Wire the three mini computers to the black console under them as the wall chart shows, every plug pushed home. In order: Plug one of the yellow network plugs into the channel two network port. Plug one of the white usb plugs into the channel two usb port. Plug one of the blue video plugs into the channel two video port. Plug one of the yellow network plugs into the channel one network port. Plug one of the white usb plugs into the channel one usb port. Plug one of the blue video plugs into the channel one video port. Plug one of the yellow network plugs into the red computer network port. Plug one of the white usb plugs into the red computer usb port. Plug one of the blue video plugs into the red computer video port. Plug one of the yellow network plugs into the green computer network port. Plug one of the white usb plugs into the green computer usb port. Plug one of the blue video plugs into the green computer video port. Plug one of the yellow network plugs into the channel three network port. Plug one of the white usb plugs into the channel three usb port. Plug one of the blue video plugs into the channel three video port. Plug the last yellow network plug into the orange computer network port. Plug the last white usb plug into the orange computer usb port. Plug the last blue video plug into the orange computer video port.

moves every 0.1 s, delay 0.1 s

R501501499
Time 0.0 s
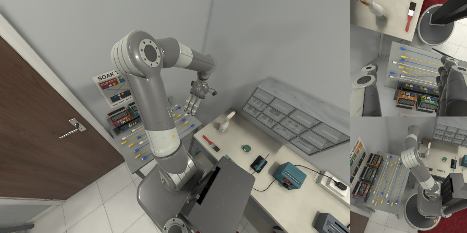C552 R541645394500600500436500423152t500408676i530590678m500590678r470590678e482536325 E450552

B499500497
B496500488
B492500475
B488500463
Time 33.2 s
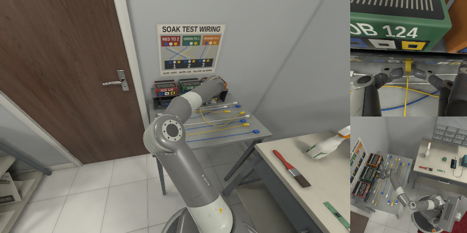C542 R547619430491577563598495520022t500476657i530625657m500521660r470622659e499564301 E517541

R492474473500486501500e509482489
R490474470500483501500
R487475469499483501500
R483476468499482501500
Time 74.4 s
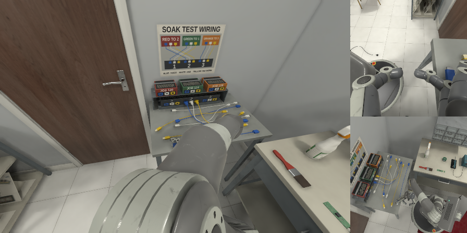C542 R510631318437576484480504598025t500475658i530623659m500523660r470625657e502539251 E517541

Re475520516
Re476520516
Rt500499500e479518514
R501498498
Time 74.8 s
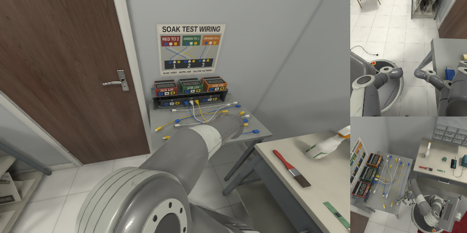C542 R510631318438577485480504598025t500475658i530623659m500523660r470625657e493546255 E517541

R501495499
R500490501
R496487505
R491486510
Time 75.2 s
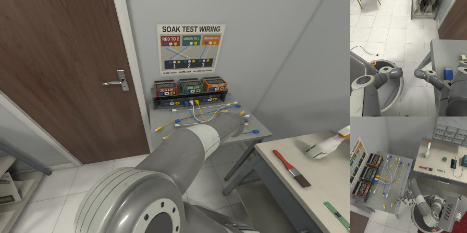C542 R510628318438577485480504598026t500474658i530623659m500523660r470625657e494545254 E517541

R486487515e487511511
R482491519e484515517
R481497521
R485504518
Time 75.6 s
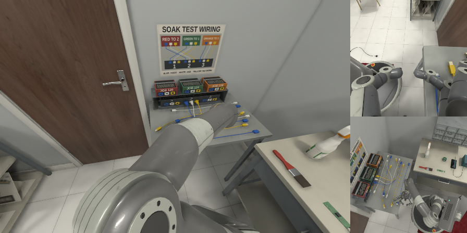C542 R503623326438577484480504598026t500474658i530623659m500523660r470625657e492546255 E517541

R489509512
R493512507
R497513503
R500511501
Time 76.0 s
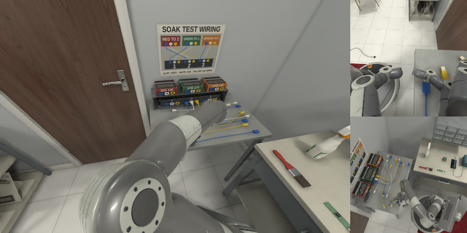C542 R497627332438577484480505598026t500474658i530623659m500523660r470625657e489550260 E517541

R501509499
R501505498
R501502498
R502501496
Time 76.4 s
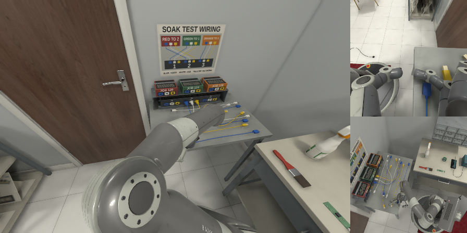C542 R497631333437576484480504598026t500474658i530623659m500523660r470625657e487552262 E517541

R503500491
R504499483e490509497
R506499476e490508491
R507499471e491506487
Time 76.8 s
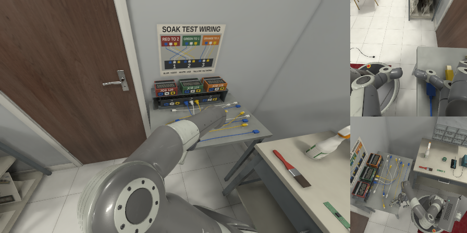C542 R498631329437576485481504598026t500474658i530623659m500523660r470625657e487552259 E517541

R507499470500500500500e489509488
R505500477e487512495
R503501486e488512502
Re491510507
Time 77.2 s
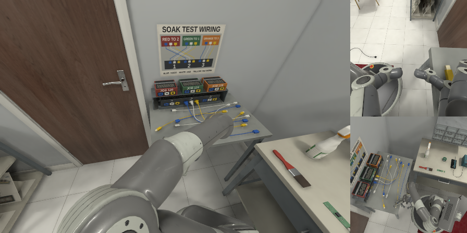C542 R500631318437577486481503598026t500474658i530623659m500523660r470625656e485552251 E517541

hold
Rr500499501
R501499498
hold
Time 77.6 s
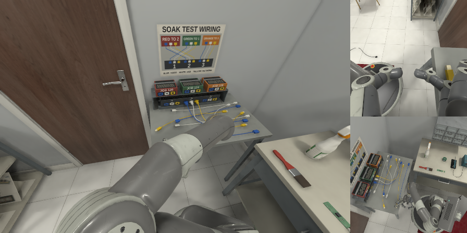C542 R500631317437577485481503598026t500474658i530623659m500523660r470625656e485553250 E517541

R501497499e491510509
R501493500r500499502e491510509
R502488503e495506508
R504482508e501501511
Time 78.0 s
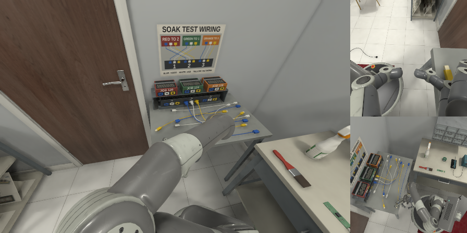C542 R500629317437577485481504598026t500474658i530623659m500523660r470625657e484553250 E517541

R507479518r500499500e505497520
R510481528r500501499e507497531
R512486538r500503497e509500543
R514492543e509504550
